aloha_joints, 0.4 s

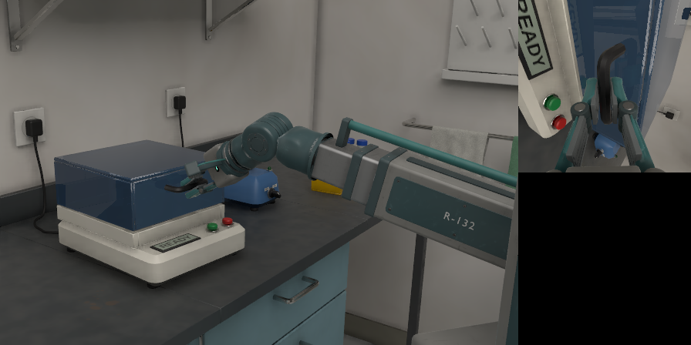R joints -42 102 25 45 -12 -48 -76, 593 446 172, 70 43 -56, 48 30 83, 11. Torso joints 580. Base. Camera -575 704 527, 91 -31 -26, -31 -95 2
[-0.739, 1.782, 0.025, 0.045, -0.213, -0.831, -1.320, 0.11, 0.580, 0.000, 0.000, 0.000]

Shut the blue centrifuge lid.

[-0.738, 1.779, 0.025, 0.045, -0.200, -0.839, -1.335, 0.47, 0.580, 0.000, 0.000, 0.000]
